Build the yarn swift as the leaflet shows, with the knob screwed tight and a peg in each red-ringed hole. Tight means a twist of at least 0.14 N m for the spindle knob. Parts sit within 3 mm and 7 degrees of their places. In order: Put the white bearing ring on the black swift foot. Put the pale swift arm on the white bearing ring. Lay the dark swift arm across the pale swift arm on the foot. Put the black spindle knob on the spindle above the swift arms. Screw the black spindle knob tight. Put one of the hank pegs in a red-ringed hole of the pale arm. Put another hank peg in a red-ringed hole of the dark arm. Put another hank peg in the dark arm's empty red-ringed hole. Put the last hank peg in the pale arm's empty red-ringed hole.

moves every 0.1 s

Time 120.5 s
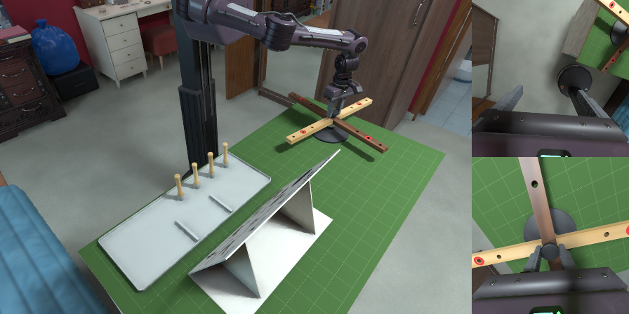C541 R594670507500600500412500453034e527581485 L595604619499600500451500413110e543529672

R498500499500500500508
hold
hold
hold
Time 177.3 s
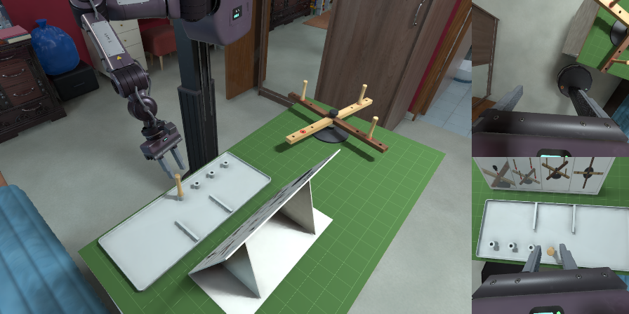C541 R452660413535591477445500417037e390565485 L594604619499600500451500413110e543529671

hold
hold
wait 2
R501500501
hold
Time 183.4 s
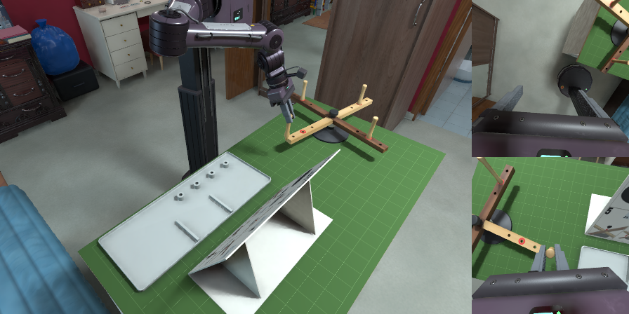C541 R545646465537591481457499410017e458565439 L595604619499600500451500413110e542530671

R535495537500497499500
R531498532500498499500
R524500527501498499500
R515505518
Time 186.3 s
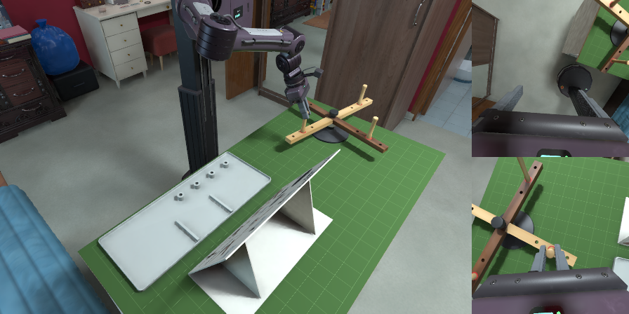C541 R561655481540590483461500408017e483570443 L595604619499600500451500413110e542529671

hold
hold
R498500500500500500534
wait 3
R499499499
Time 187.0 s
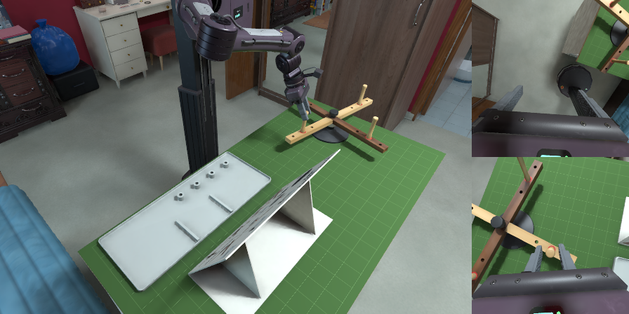C541 R561656482540590483461500408032e483570443 L595604619499600500451500413110e542529671

hold
hold
hold
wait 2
R499496500
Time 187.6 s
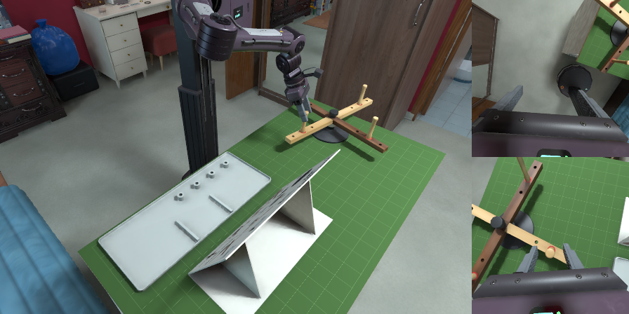C541 R561655481539590483461500408051e483570443 L595604619499600500451500413110e542529671

R499491500e502492499
R497484501
R493476502
R487470503
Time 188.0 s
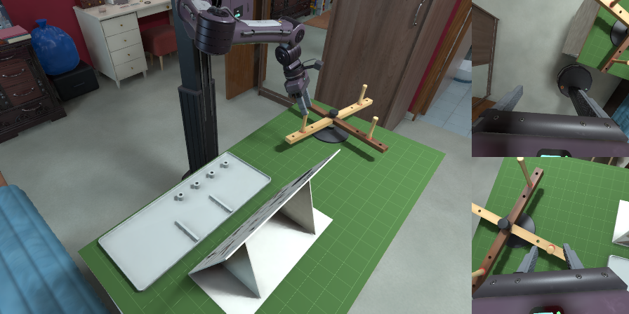C541 R560647482540590483461500408051e482566443 L595604619499600500451500413110e542529671

R480466506
R475466508e489482498
R471467509e489473500
R473472508e488470501
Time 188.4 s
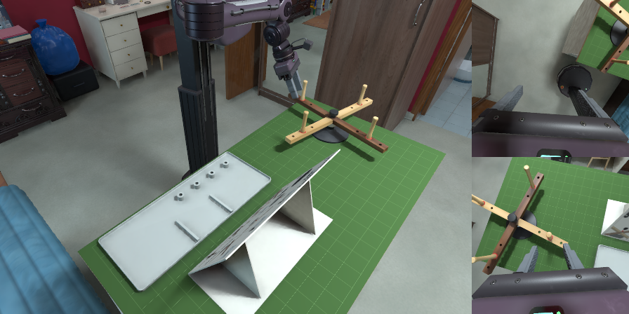C541 R549632486540590483461500408051e476557442 L594604619499600500451500413110e542529671

R479480506e491474503
R487489503e495483503
R495495501
hold
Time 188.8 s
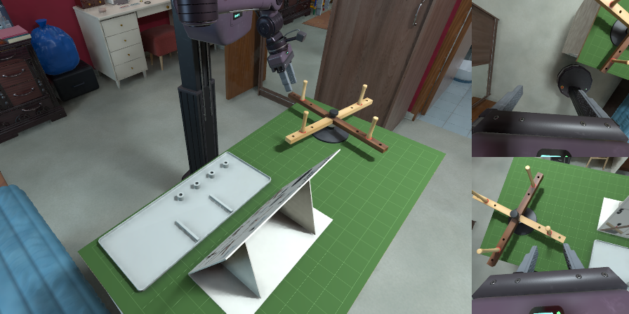C541 R545628487540590483461500408051e473549442 L595604619499600500451500413110e543529671

hold
hold
hold
hold
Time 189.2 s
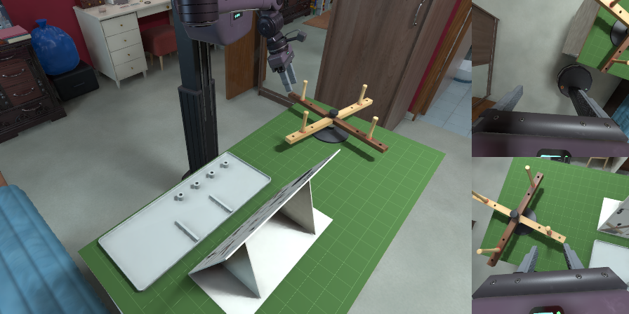C541 R545628487540590483461500408051e473549442 L595604619499600500451500413110e543529671

hold
hold
hold
hold
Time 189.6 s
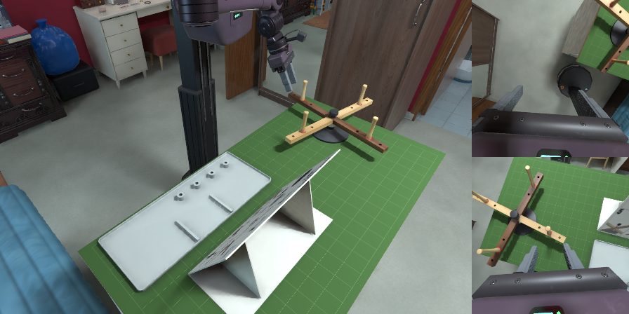C541 R545628487540590483461500408051e473549442 L595604619499600500451500413110e543529671

hold
hold
hold
hold
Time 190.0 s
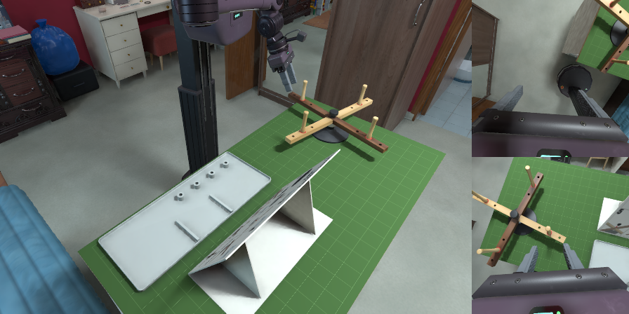C541 R545628487540590483461500408051e473549442 L595604619499600500451500413110e543529671

done
